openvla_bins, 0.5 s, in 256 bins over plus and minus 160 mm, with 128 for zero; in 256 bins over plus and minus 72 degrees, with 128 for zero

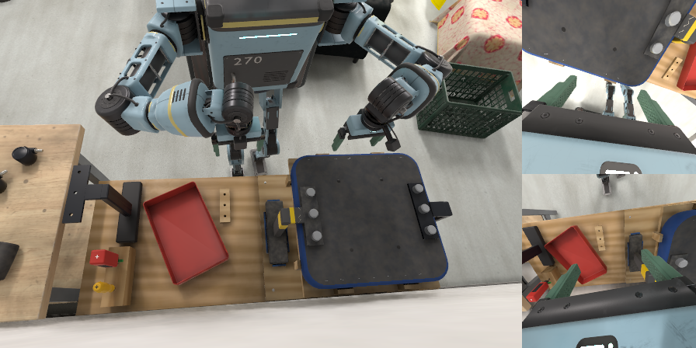R -65 -72 817, -7 40 91, 98 -13 14, 110. L 274 -88 829, -8 40 91, -98 13 -14, 110. Base. Camera 1836, 7 -40 -91

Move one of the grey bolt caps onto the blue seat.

128 128 128 128 128 128 255 128 128 128 128 128 128 255 227 175 128
